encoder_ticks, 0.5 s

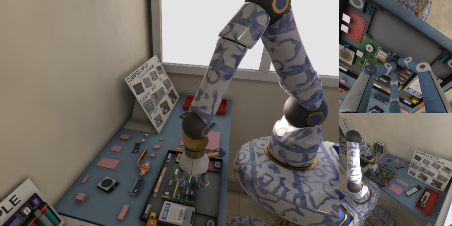R joints -18 27 14 130 -27 31 -36, 361 137 844, 0 -14 -99, 1 99 -14, 13, tips 0 -7 144, 17 5 146, -19 7 146. Torso joints 528. Base. Camera 303 649 1401, 23 -84 -50, -97 -26 0
1847,2354,2204,3526,1746,2396,1642,13,0,-7,144,17,5,146,-19,7,146,528,0,0,2048

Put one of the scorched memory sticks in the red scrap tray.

2049,2237,2183,3552,1871,2460,1519,0,0,-6,143,7,5,142,-9,5,142,528,0,0,2048
